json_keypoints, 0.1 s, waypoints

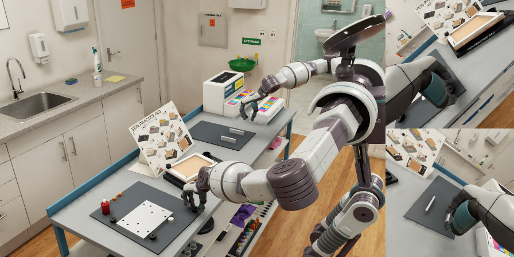R 599 -280 164, 0 1 -100, 100 -5 0, 24, tips 21 35 153, 30 80 155, 6 80 154. L 531 464 38, 0 0 -100, -97 25 0, 36, tips 21 -30 153, 33 -86 155, 9 -86 155. Base. Camera -115 1495 1023, 48 -76 -44, -85 -52 -3
{"right": {"points": [598.9, -281.1, 283.8, 576.4, -279.1, 163.9, 620.7, -281.2, 163.8], "thumb": [21.3, 35.4, 152.8], "index": [30.0, 80.2, 154.7], "middle": [5.9, 80.2, 154.3]}, "left": {"points": [530.9, 463.3, 157.8, 504.0, 470.8, 37.8, 558.1, 456.8, 37.8], "thumb": [21.2, -30.0, 153.1], "index": [33.3, -86.4, 154.8], "middle": [9.1, -86.1, 154.6]}, "base": [0.0, 0.0, 0.000]}

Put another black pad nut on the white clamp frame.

{"right": {"points": [598.8, -281.1, 284.1, 576.1, -279.1, 164.2, 620.9, -281.2, 164.1], "thumb": [21.4, 34.7, 152.9], "index": [30.0, 80.3, 154.7], "middle": [6.0, 79.6, 154.3]}, "left": {"points": [531.6, 463.6, 150.8, 504.4, 470.7, 30.9, 557.7, 456.8, 30.7], "thumb": [21.9, -30.8, 152.7], "index": [33.3, -85.4, 154.8]}, "base": [0.3, 0.2, 0.000]}
